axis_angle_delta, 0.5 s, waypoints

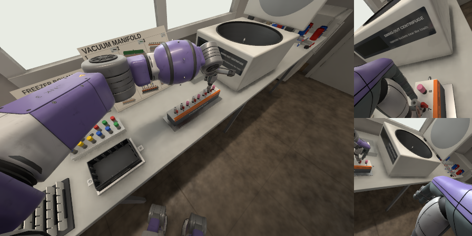R 358 -352 1114, 0 0 -100, 100 0 0, 96, tips 15 -12 123, 21 106 124, 4 106 125, -13 107 122. L 664 -47 860, 2 -2 -100, -98 20 -3, 4, tips 15 -33 124, 16 -59 126, 7 -44 71, -10 -41 63. Base. Head 12 54. Camera 174 15 1244, 57 12 -81, 21 -98 0

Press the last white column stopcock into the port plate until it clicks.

right position: 0.0 0.0 0.0; thumb: 0.0 0.0 0.0; index: 0.0 0.0 0.0; ring: 0.0 0.0 0.0
left position: 0.0 0.0 0.0; gripper: 1.3; thumb: 0.0 0.5 0.0; index: -0.1 -0.7 0.0; middle: 0.0 0.0 0.2; ring: 0.0 0.1 0.2
head: 0.2 -0.1
